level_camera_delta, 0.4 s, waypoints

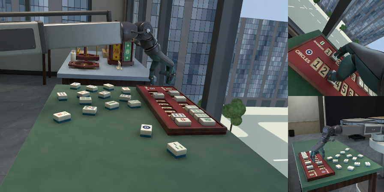R 92 229 1020, 0 100 0, 93 1 37, 58, tips 15 11 122, 24 84 123, 7 85 123, -8 30 75, -18 32 66. Base. Camera 306, 2 28 96, 100 -9 0

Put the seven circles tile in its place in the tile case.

R346499464500451500500t500500500i500500500m499500499r500501502l500501505 B500500500
